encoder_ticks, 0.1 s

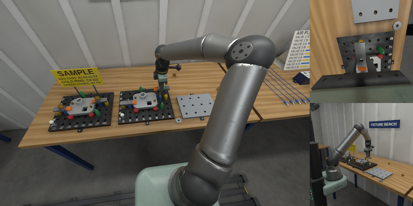R joints 36 38 57 100 -36 62 -56, 553 39 131, 0 0 -100, -100 2 0, 28. Torso joints 509. Base. Camera 7 141 665, 62 -7 -78, -12 -99 0
2459,2484,2696,3184,1637,2756,1411,28,509,0,0,2048

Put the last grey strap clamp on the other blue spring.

2453,2492,2691,3196,1630,2742,1408,0,509,0,0,2048
